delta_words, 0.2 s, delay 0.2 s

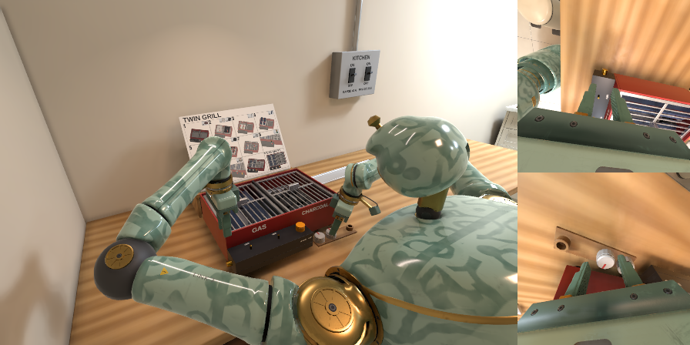R 237 559 727, -22 97 12, -46 0 -89, 50. L -107 428 567, 1 100 0, -44 0 90, 28. Base. Camera 606, -2 43 90, 100 4 0

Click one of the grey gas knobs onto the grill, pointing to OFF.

R left 2 down 24 away 1 ccw 1 L right 0 B500500500
